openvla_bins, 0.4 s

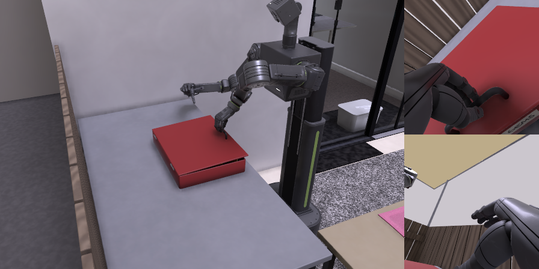R -60 -211 1870, 20 71 -67, -30 -61 -73, 81, tips 13 -11 103, 18 88 105, 3 89 105, -11 90 102, -23 87 86. L 91 -29 1693, -3 87 49, 93 -15 34, 3, tips 13 -31 104, 18 -47 105, 3 -47 105, -10 -48 102, -23 -44 91. Base. Camera 951, -2 -86 -51

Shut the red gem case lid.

128 128 128 128 128 128 255 128 128 128 128 128 128 128 128 128 128 128 128 128 128 128 129 131 130 128 128 128 0 128 128 128 128 127 128 128 128 128 128 128 128 128 129 128 128 128 128
